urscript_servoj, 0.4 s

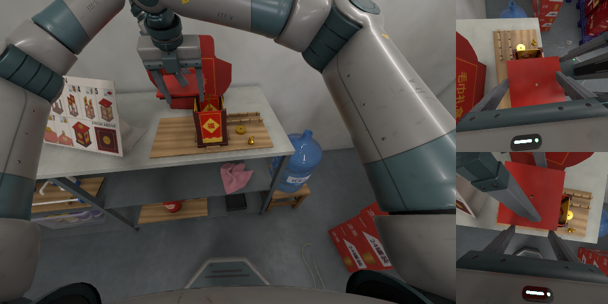R joints 108 2 -79 90 -90 99 83, 583 117 1109, 31 3 -95, 9 -100 0, 90. L joints 100 27 -71 66 -67 103 -34, 686 127 1128, -12 -42 -90, -98 -9 18, 128. Torso joints 626. Base. Camera 135 -1 1349, 67 -2 -75, -3 -100 0
servoj([1.8936, 0.0332, -1.3812, 1.5738, -1.5713, 1.7320, 1.4549]) # right
rq_move(75) # right
servoj([1.7474, 0.4679, -1.2355, 1.1487, -1.1750, 1.7977, -0.6009]) # left
rq_move(0) # left
set_torso([0.626])
set_base([0.000, 0.000, 0.0000])

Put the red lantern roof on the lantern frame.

servoj([1.8928, 0.2212, -1.4237, 1.7281, -1.5563, 1.6884, 1.4177]) # right
servoj([1.7369, 0.3313, -1.2507, 1.0929, -1.1909, 1.7373, -0.5428]) # left
set_base([0.000, 0.000, -0.0001])
